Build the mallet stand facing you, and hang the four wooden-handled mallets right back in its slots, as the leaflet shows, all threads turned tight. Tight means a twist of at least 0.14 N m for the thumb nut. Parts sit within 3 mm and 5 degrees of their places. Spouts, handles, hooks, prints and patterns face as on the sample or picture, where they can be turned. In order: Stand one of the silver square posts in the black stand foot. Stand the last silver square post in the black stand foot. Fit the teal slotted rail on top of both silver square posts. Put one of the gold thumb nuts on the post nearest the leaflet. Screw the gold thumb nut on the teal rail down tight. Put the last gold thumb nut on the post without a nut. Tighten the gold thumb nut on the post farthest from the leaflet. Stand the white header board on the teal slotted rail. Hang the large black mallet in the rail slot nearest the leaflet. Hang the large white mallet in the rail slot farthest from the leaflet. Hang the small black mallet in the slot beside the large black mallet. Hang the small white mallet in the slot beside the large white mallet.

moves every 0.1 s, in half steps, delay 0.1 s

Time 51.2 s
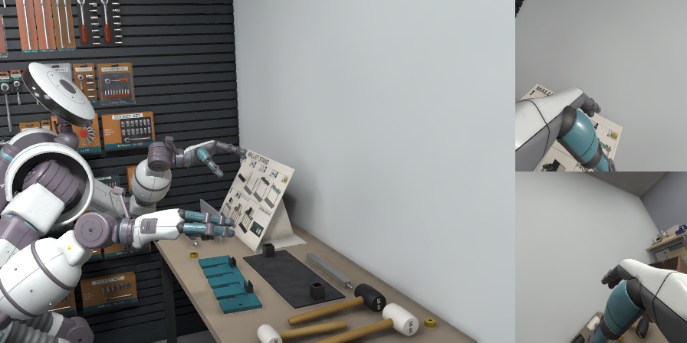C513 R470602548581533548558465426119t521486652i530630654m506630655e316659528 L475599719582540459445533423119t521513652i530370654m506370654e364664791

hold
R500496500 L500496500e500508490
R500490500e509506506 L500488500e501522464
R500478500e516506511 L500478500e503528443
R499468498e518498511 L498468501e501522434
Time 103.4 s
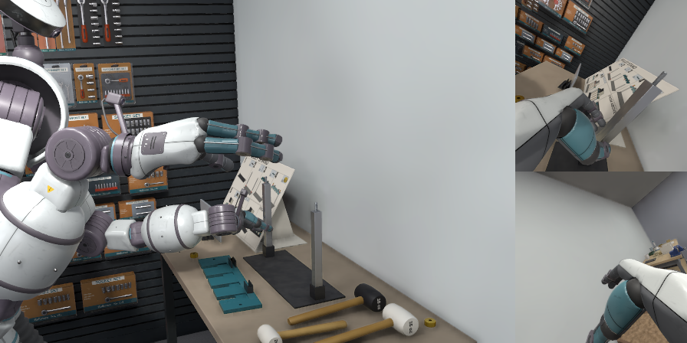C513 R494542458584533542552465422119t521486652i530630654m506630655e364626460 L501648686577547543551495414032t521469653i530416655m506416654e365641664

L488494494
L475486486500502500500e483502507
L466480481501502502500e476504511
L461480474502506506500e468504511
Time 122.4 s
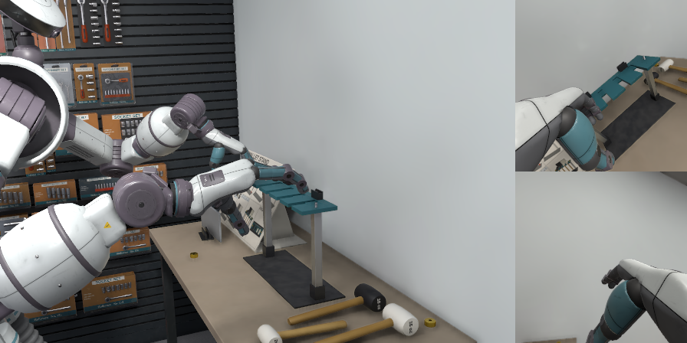C513 R504575499562562548574434490119t521486652i530630654m506630655e352608442 L476602659501600502402502483067t522485654i530397655m506398655e370593726

R519556573468474501500 L415562553497516502500t500492500i500511500m500512500
R519556573467474499500e563438451 L423568554498516501500t500491500i500511500m500510500
R518556574469474498500 L430576557498516501500t500491500i500506500m500505500
R516554573469474498500 L438580558498514501500t500497500i500504500m500503500
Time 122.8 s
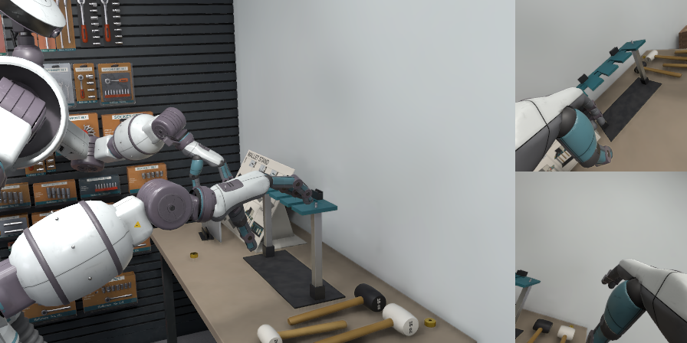C513 R508588515553574542573435522119t521486652i530630654m506630655e366594431 L457616671500600501400500495040t522474654i530413655m506413655e336586737

R516552565473478500500 L446586558498514501500t500497500
R514542556476480501500 L453590557498514501500t500496499i500504499m500503499e411446518
R511530542483486500500 L458594558498514501500t500498500i500501500m500501500
R506518525487490500500 L463594557500514500500
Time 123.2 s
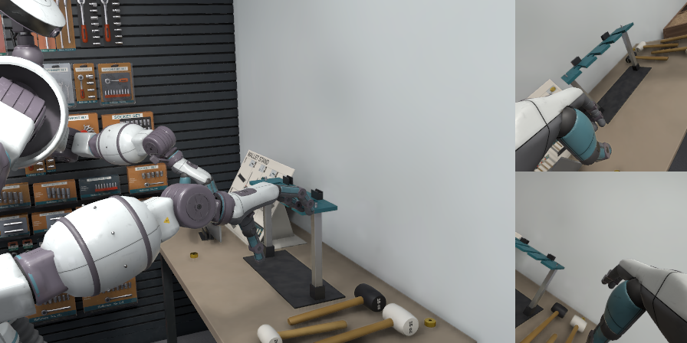C513 R511598528547581536567441544119t521486652i530630654m506630655e380586426 L447633683500600500400500504032t522469653i530416654m506416654e318576741

R501510512 L468592551500512500500
L476582545500510500500i500499500
L484572532498506501500
L491560522500504500500
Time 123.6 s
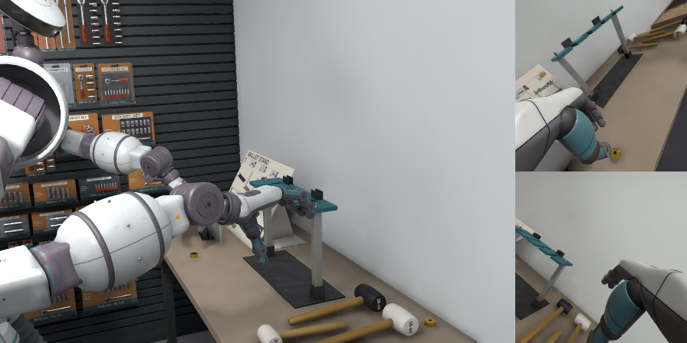C513 R511600530547582534566442548119t521486652i530630654m506630655e382585426 L441650693500600500401500512033t521469654i530415655m506416655e311573741

L494546509
L498534504
L500520500
L500512500
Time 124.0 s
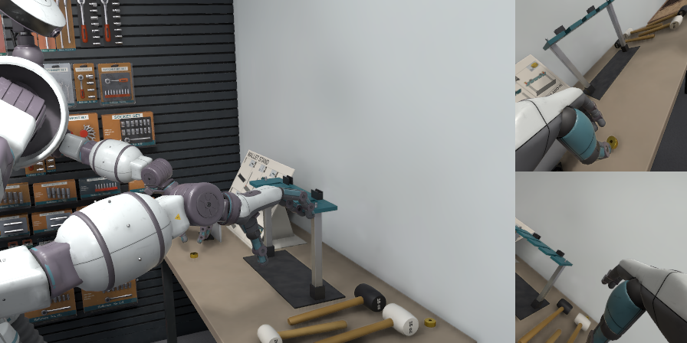C513 R511600530546582534566442548119t521486652i530630654m506630655e382585426 L440659695500600500401500513033t521469654i530415655m506416655e311576740

L500506500
hold
hold
hold
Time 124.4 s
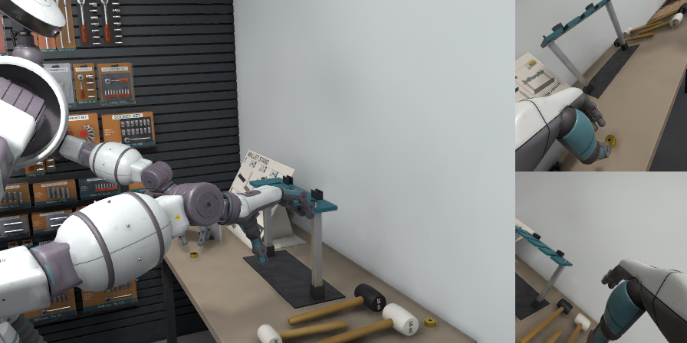C513 R511600530546582534566442548119t521486652i530630654m506630655e382585426 L440660695500600500401500513033t521469654i530415655m506416655e311576739

hold
L502504499
L502508499
L500520500
L500528500498502501500
L500534500
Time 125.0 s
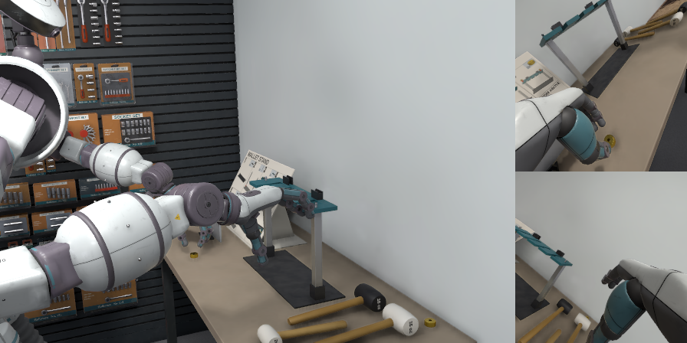C513 R511600530546582534566442548119t521486652i530630654m506630655e382585426 L440663695500600500401500513033t521469654i530415655m506416655e311578739

L501530502
L500524500
L499516498
L499508498
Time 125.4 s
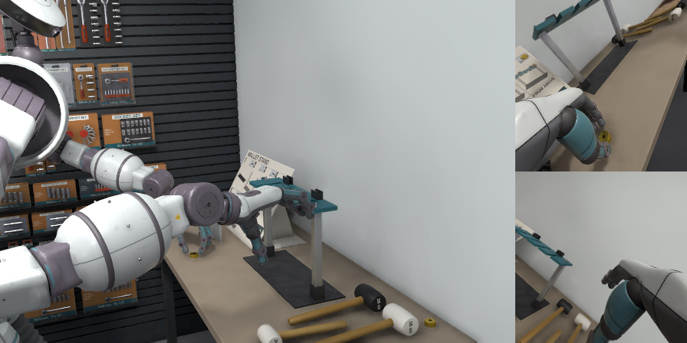C513 R511600530546582534566443548119t521486652i530630654m506630655e382585426 L440668695499600499401499514033t521469654i530415655m506416655e312580738

L500504500
hold
hold
hold
hold
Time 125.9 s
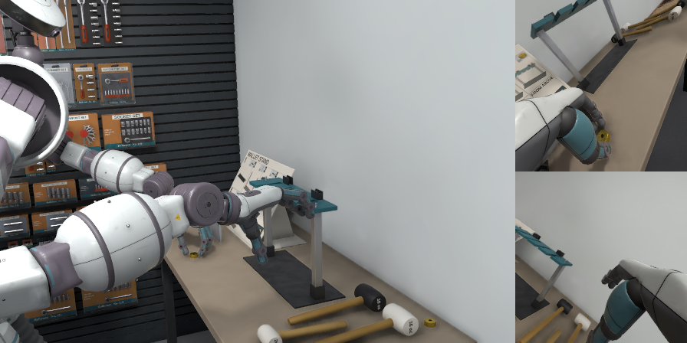C513 R511600530546582534566442548119t521486652i530630654m506630655e382585426 L440669695499600499401499514033t521469654i530415655m506416655e312581737

L500502500
L500504500
L500506500
L500508500
L500510500
L497510500
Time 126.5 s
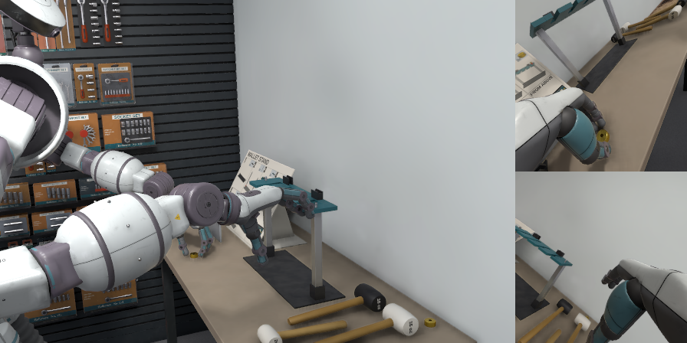C513 R511600530546582534566442548119t521486652i530630654m506630655e382585426 L440670695499600499401499514033t521469654i530415655m506416655e312582737

L500500500
hold
hold
hold
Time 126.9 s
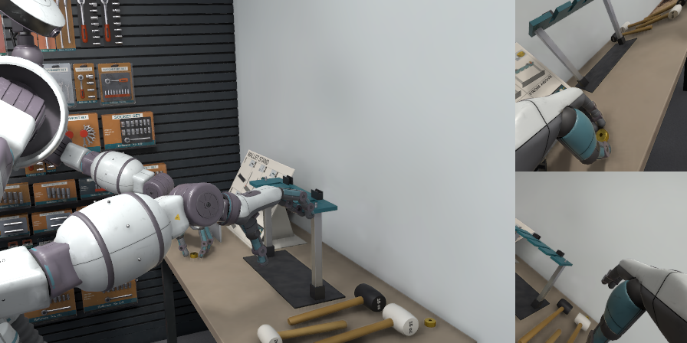C513 R511600530546582534566442548119t521486652i530630654m506630655e382585426 L440671695499600499401499514033t521469654i530415655m506416655e312582737

hold
Lt500500499
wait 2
Li500501500m500501500
Lt500497501i500504500m500504500
Li500506500m500505500
Lt500496500i500506500m500505500
Lt500495500i500506500m500505500
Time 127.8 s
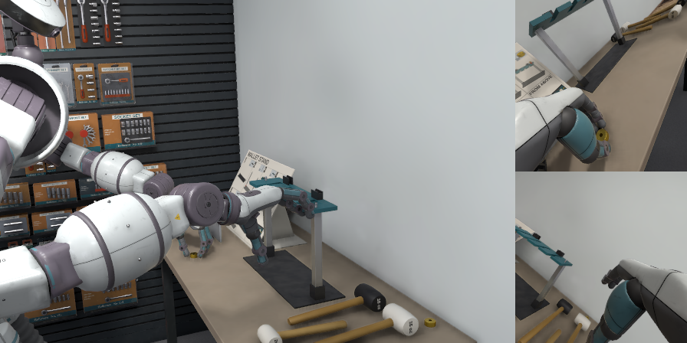C513 R511600530546582534566442548119t521486652i530630654m506630655e382585426 L440671695499600499401499514026t522466654i530420655m506420655e312582737

Lt500494500i500506500m500505500
Lt500499500i500501500m500505500
Lt500501500m500506500
Lt500494498i500505498m500501499
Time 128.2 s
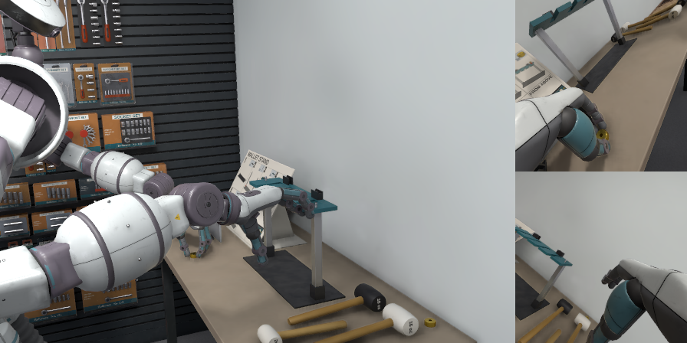C513 R511600530546582534566442548119t521486652i530630654m506630655e382585426 L440671695499600499401499514021t522465654i530422655m506424655e312582737

Lt501488497i500509497m500502498
Lt501487497i500509498
Lt501487497i500509498m500503499
Lt501486497i499510498
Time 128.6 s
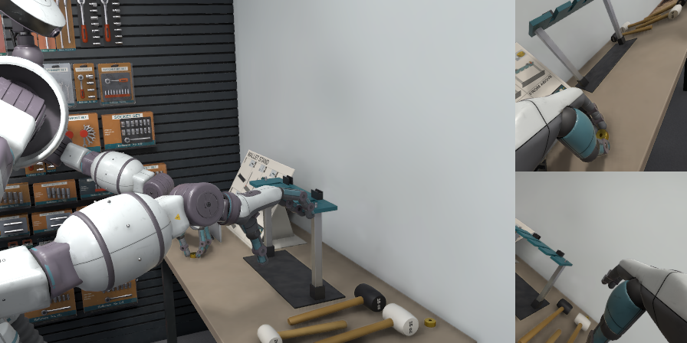C513 R511600530546582534566442548119t521486652i530630654m506630655e382585426 L440671695499600499401499514018t521463653i530424655m506425654e312582737

hold
Lm500504498
hold
L498500501
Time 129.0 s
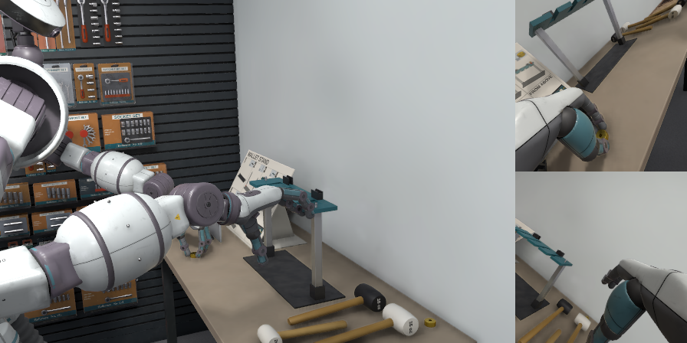C513 R511600530546582534566442548119t521486652i530630654m506630655e382585426 L440671695499600499401499514018t521463653i530424655m506425654e312582737

L498496501
L500488500
L502470499t503486496i500510496
L504450499500498500500t503485496
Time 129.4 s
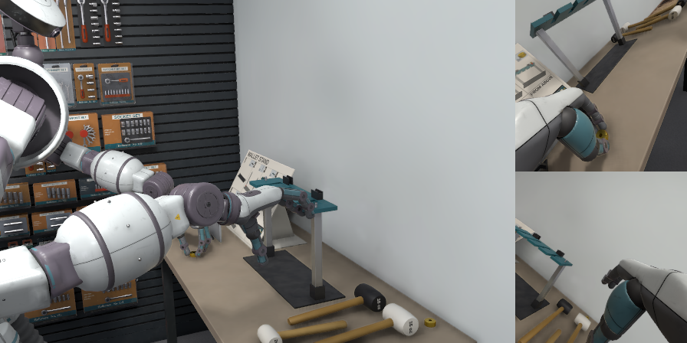C513 R511600530546582534566442548119t521486652i530630654m506630655e382585426 L440668695499600499401499514018t521463653i530424655m506425654e312580738

L513428500500496500500
L524412499500492500500t502483495i499511496m501505498
L540400500500486500500t502482495i499512496
L552398499500480500500
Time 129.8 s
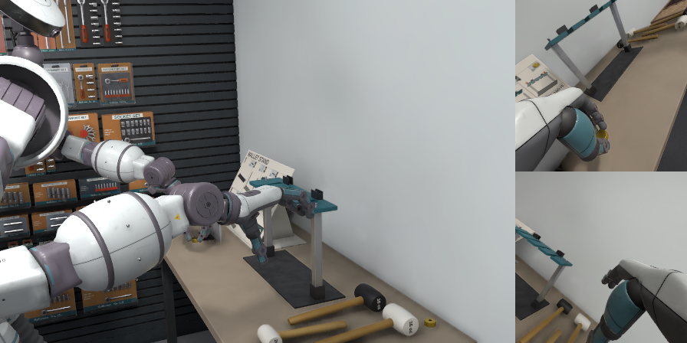C513 R511600530547582534566442548119t521486652i530630654m506630655e382585426 L443655695499600499401500510017t521462653i530424655m506425654e312577739

L562396499500478500500m500505498
L564400500500476500500
L568400497500474500500e575524497
L572402496500472500500e587526493
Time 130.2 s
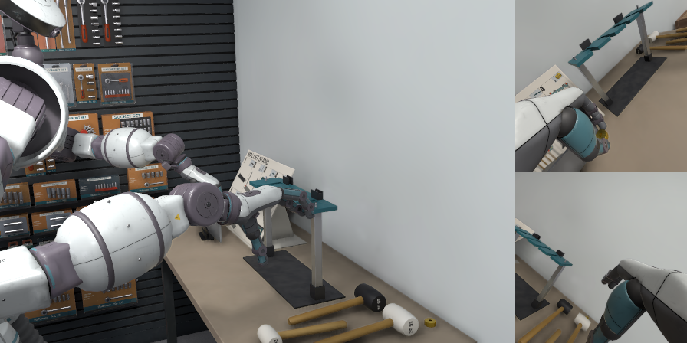C513 R511600530546582534566443548119t521486652i530630654m506630655e382585426 L457632694500600498400499492017t521462653i530424655m506425654e325581739

L574404495503472500500
L575406494503472500500
L578410492500468500500
L583412491500466500500
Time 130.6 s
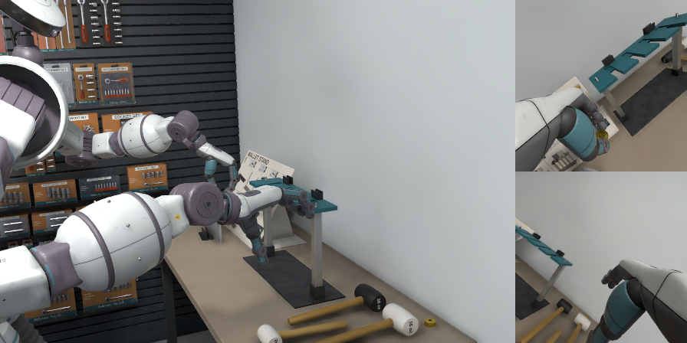C513 R511600530546582534566443548119t521486652i530630654m506630655e382585426 L472613693499600499404499472017t521462653i530424655m506425654e345586736

L584420490500464500500
L586426489503462500500
L586440486503460500500e632494460
L584450485503460500500
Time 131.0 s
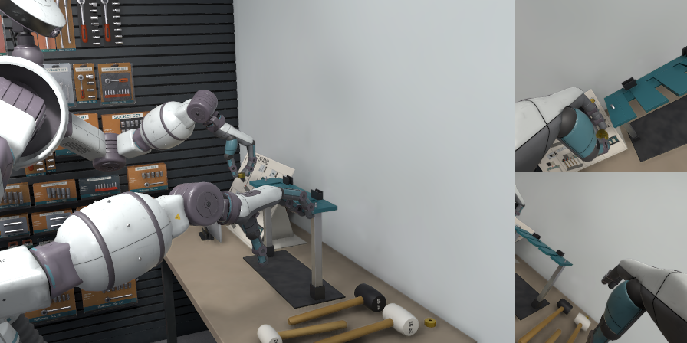C513 R511600530546582534566443548119t521486652i530630654m506630655e382585426 L489598691499600498414499449017t521462653i530424655m506425654e371587729

L576466486503462500500
L568482487502466499500
L550502490502474499500
L532516493502482499500
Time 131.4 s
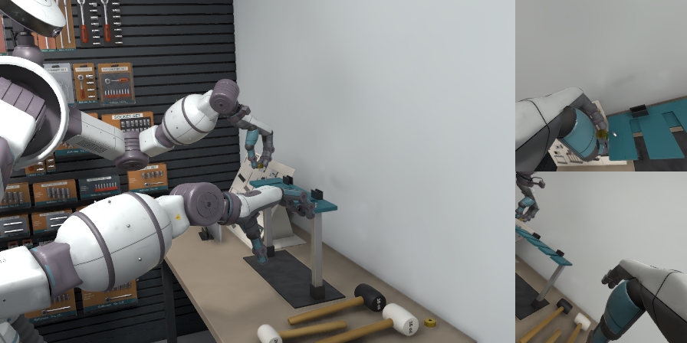C513 R511600530546582534566443548119t521486652i530630654m506630655e382585426 L502593688499600499428499430017t521462653i530424655m506425654e390586720

L515522496
L504524499
L498520501500500500500
L498512501
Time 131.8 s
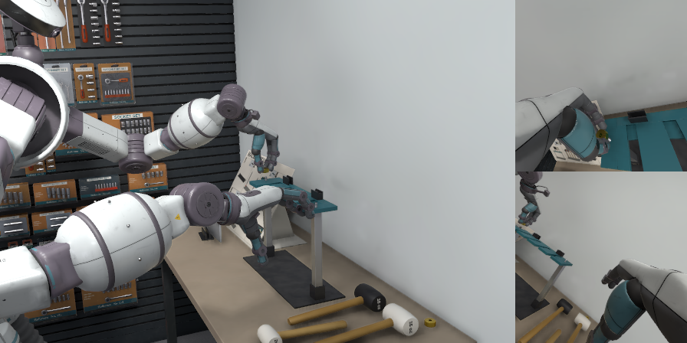C513 R511600530546582534566443548119t521486652i530630654m506630655e382585426 L504597688500600499431499427017t521462653i530424655m506425654e391588718

hold
hold
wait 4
L502502499
L502504499
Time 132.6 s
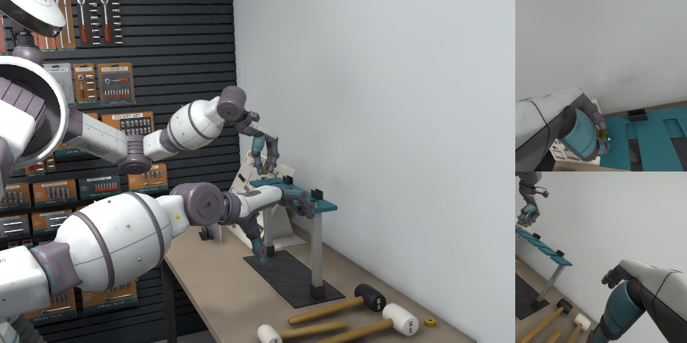C513 R511600530546582534566442548119t521486652i530630654m506630655e382585426 L504598688500600499431499427017t521462653i530424655m506425654e391588718

L504506499
L504506499
L503506498
L502506499
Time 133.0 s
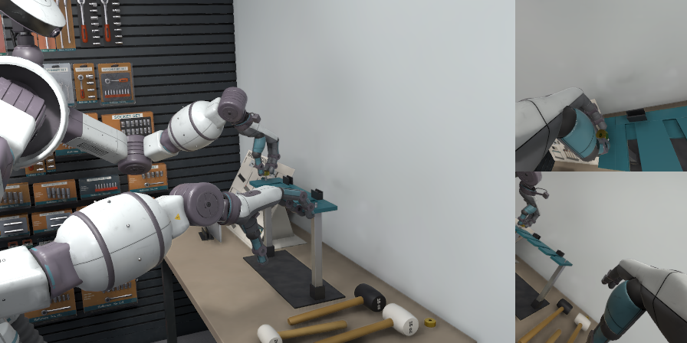C513 R511600530546582534566442548119t521486652i530630654m506630655e382585426 L505599688499600499431499427017t521462653i530424655m506425654e391589717

L502506499502500499500
L500508500
L500510500
L500510500
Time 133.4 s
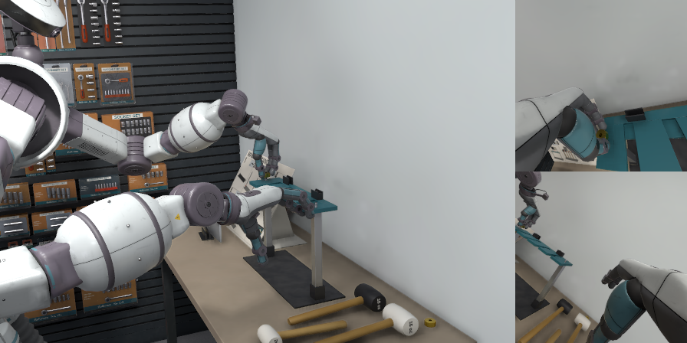C513 R511600530546582534566442548119t521486652i530630654m506630655e382585426 L505601688500600500431500427017t521462653i530424655m506425654e390590717

L500510500
L500508500
L500500500
hold
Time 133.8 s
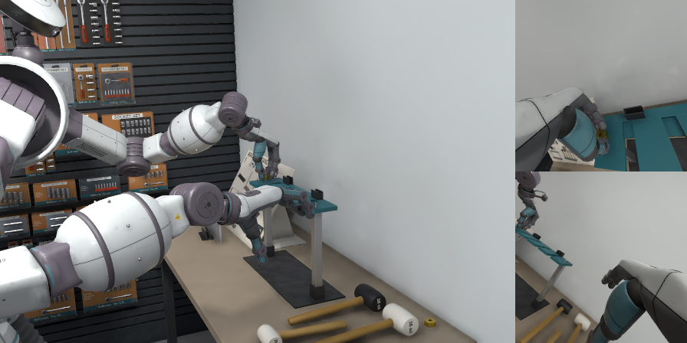C513 R511600530546582534566442548119t521486652i530630654m506630655e382585426 L505602688500600500431500427017t521462653i530424655m506425654e390590717

hold
hold
Lt504482495
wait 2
L500500500500520500500t503484496i499511497
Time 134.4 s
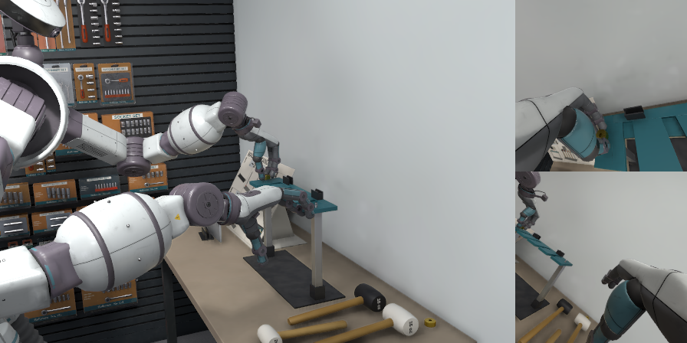C513 R511600530546582534566442548119t521486652i530630654m506630655e382585426 L505602688500600500431500427017t522462653i530424655m506425654e390590717

L500500500501550502500t502485496
L497500502501582502500t501486496i499510497
L497500502500602500500t500487496i500510497m501504498
L497500502497608500500t500488497e442460553
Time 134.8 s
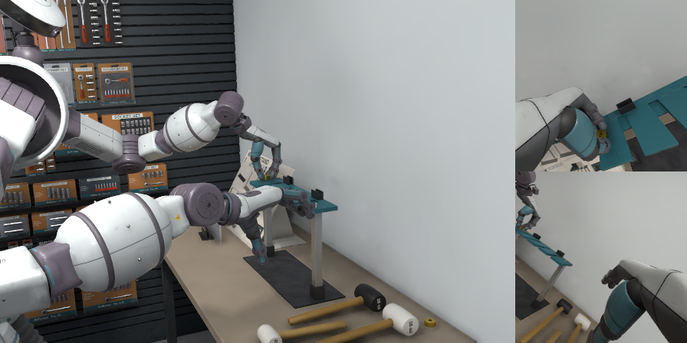C513 R511600530546582534566442548119t521486652i530630654m506630655e382585426 L505602687499600501409499459017t523462653i529424655m506425654e385589722

L498500501497604500500i500509498
L498500501497600500500m500504499e479450535
L499502498497598500500i499509497e495432536
L498500501498594501500i499508497m500503499e511422529
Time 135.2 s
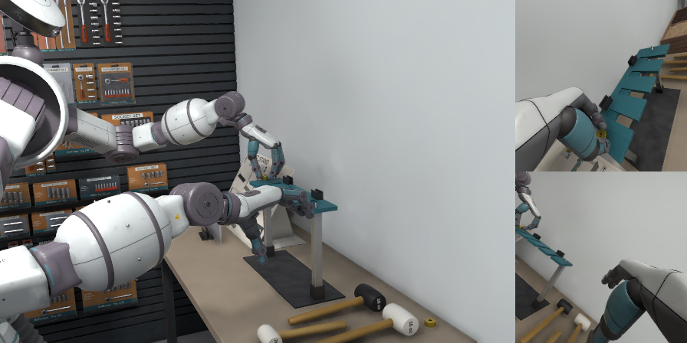C513 R511600530547582534566442548119t521486652i530630654m506630655e382585426 L504602687500600501407499536017t522463653i530425655m506425654e377577732

L500500503498592501500t500489497e532446509
L500500503497592502500t500490497i500507498
L501502502497596502500
L501500502498604501500t500488497i500508498
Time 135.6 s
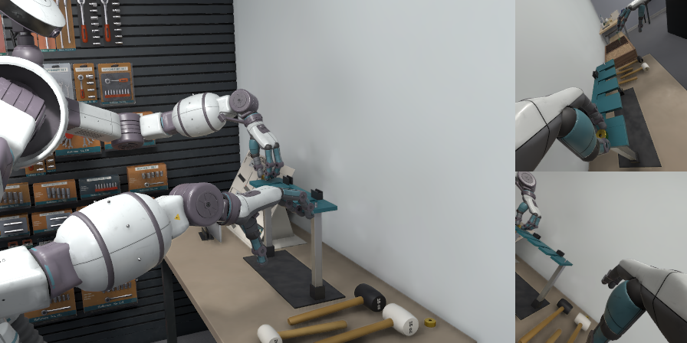C513 R511600530546582534566443548119t521486652i530630654m506630655e382585426 L504601688500600501439499579017t522463653i530424655m506425654e382570732

L501500502498610501500t500486496i499509497m501504498
L501500502500614503500t500485496i499510497
L503500500501612504500e607458436
L502500499502600503500e591440448
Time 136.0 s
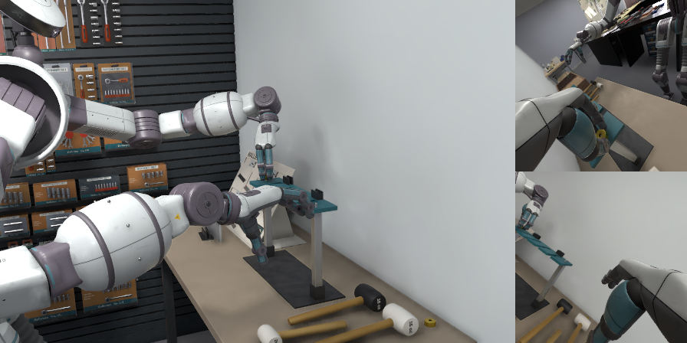C513 R511600530546582534566443548119t521486652i530630654m506630655e382585426 L504601688501600499519501598017t522462653i530425655m506425654e405565720

L502500499502578503500t500490498i500507498m500503499e567434466
L500498500501544502500t500498500i500501500m500501500
Lt500501500i500499500m500499500
hold
